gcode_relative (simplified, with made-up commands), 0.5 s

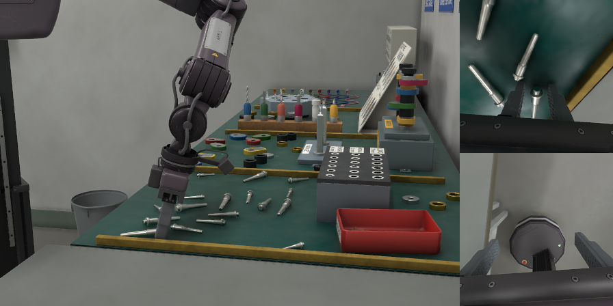R 404 -216 1004, 0 0 -100, -41 -91 0, 110. L 390 216 921, -12 -23 -97, 88 -48 0, 33. Base. Camera 1348 -226 1311, -83 51 -23, 53 85 -1

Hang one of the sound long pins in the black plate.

T2 G91 G1 X0.0 Y0.0 Z0.0 A0.0 B0.0 C0.0 S0.2
